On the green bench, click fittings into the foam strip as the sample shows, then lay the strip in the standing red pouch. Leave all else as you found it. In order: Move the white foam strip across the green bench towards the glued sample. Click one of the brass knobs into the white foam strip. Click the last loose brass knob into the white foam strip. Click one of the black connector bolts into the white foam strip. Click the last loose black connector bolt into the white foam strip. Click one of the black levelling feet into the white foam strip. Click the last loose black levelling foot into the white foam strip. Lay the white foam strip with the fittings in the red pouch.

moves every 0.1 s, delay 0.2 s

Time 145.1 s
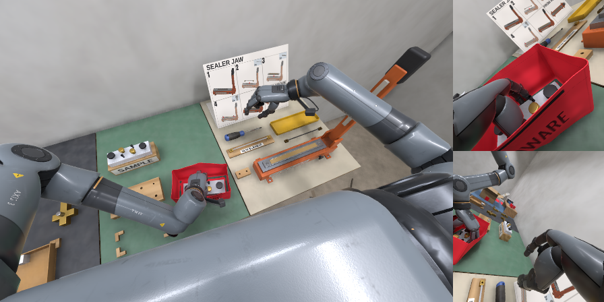C561 R524622357459591504409459510024t516519623i526573625m506544575r487540567e611581281 L477672304503600502512502401066t517494624i527412625m506412625r487460567e404575280

L500479501e496486503
L500476500e496483504
L500474500e495484502
L500469500e493481501
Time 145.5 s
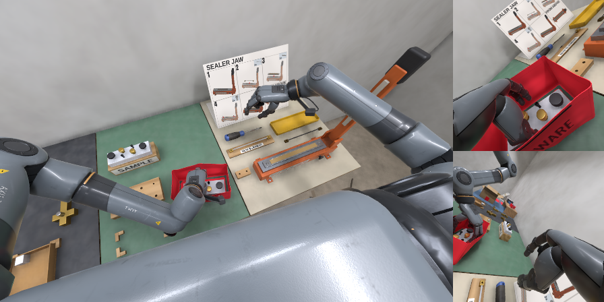C561 R524622357459591504409459510024t516519623i526573625m506544575r487540567e611581281 L477664304503600502512502401066t517494624i527412625m506412625r487460567e401569280

L500464500e491478500
L500462500e492478499
L499462500e492477498
L495462502e489473495
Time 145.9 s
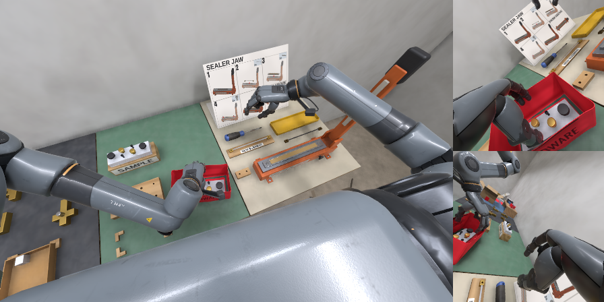C561 R524622357459591504409459510024t516519623i526573625m506544575r487540567e611581281 L477649304503600502512502401066t517494624i527412625m506412625r487460567e398560280

L490465503e485472490
L486477503e486479488
L485490503e488488488
L485496504e489490489
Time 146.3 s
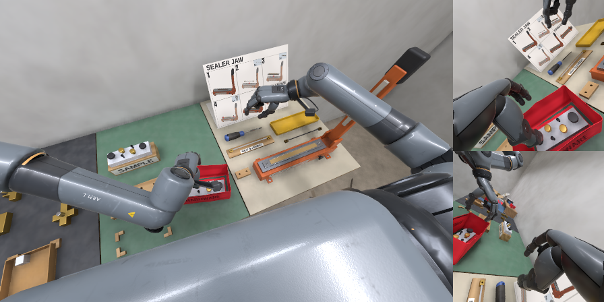C561 R524622358459591504409459510024t516519623i526573625m506544575r487540567e611581281 L473634305503600502512502401066t517494624i527412625m506412625r487460567e392549276

L489497503e503470503
L488496503e521440516
L486495505e531433516
L478494506e522444502
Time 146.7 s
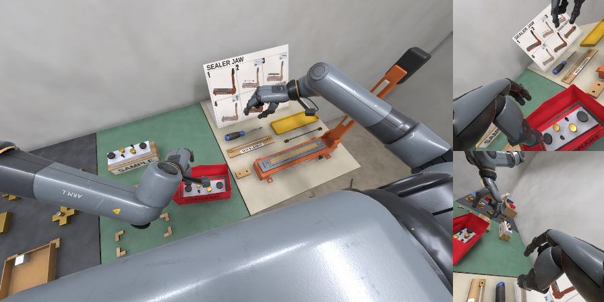C561 R524622358460591504409459510024t516519623i526573625m506544575r487540567e612581281 L468633306503600502511502401066t517494624i527412625m506412625r487460567e394535277

L463491509e490468476
L454490510e462493454
L455492508e460505449
R497499499 L463494507e470508456
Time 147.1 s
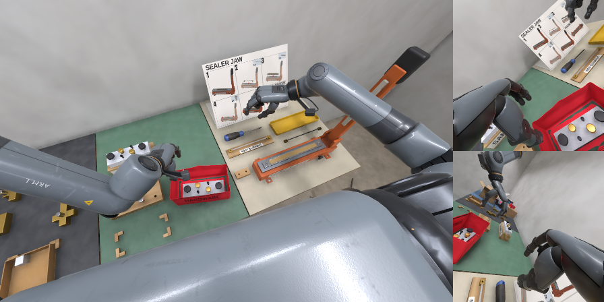C561 R524622357459591504409459510024t516519623i526573625m506544575r487540567e610581280 L452629310503600502512502401066t517494624i527412625m506412625r487460567e390520268

L476495506e480508467
R503501501 L488496505e489507480
L496499502
hold
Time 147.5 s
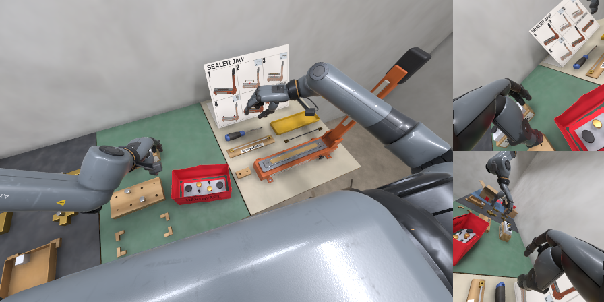C561 R524622358459591504409459510024t516519623i526573625m506544575r487540567e611581281 L441627313503600502512502401066t517494624i527412625m506412625r487460567e381523253

hold
hold
R500499500
hold
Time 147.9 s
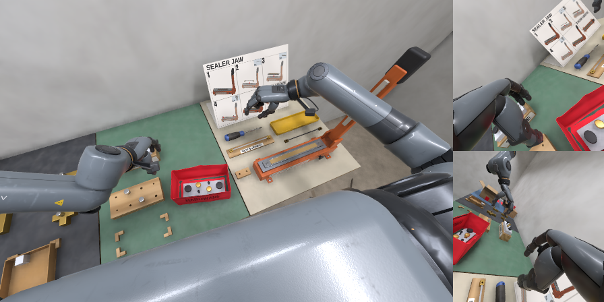C561 R524622357459591504409459510024t516519623i526573625m506544575r487540567e612581281 L441627313503600502512502401066t517494624i527412625m506412625r487460567e381523253

R501500500
L501500500
hold
hold
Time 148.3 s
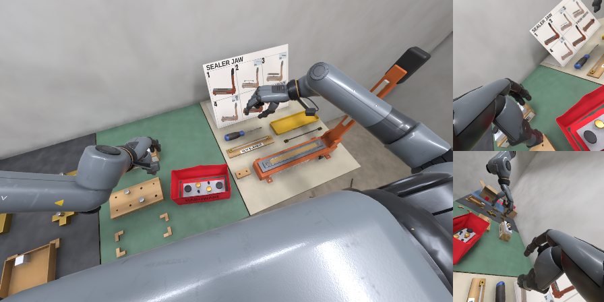C561 R524622357459591504409459510024t516519623i526573625m506544575r487540567e611581281 L441627313503600502512502401066t517494624i527412625m506412625r487460567e381523253

hold
hold
hold
hold
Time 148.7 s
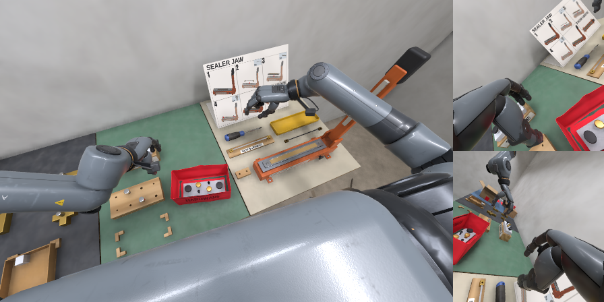C561 R524622357459591504409459510024t516519623i526573625m506544575r487540567e611581281 L441627313503600502512502401066t517494624i527412625m506412625r487460567e381523253

hold
hold
hold
hold
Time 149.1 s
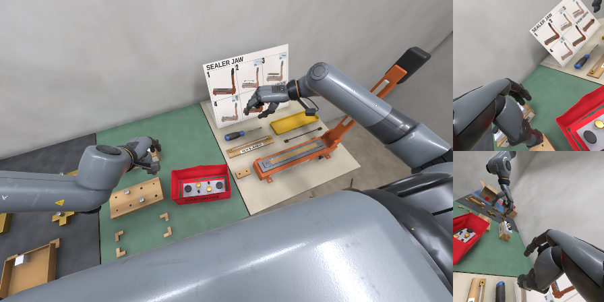C561 R524622357459591504409459510024t516519623i526573625m506544575r487540567e611581281 L441627313503600502512502401066t517494624i527412625m506412625r487460567e381523253

done
